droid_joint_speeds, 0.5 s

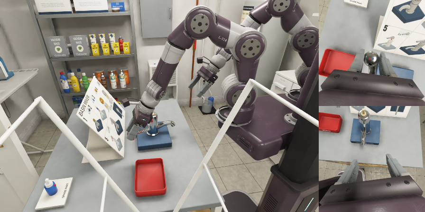R joints -42 26 4 116 84 22 52, 348 188 233, 10 60 -80, 99 1 13, 76. L joints 60 1 52 102 60 -12 138, 227 563 157, 9 52 -85, 99 -16 0, 41. Torso joints 733. Base. Camera -393 651 643, 81 -29 -50, -35 -94 -3

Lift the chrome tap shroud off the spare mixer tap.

[-0.35, 0.57, -0.24, -0.60, -0.39, -0.08, 0.92, 0.20, 0.43, 0.54, 0.08, -0.59, -0.03, -0.01, 0.06, 0.66, 0.000, 0.000, 0.000, 0.000]
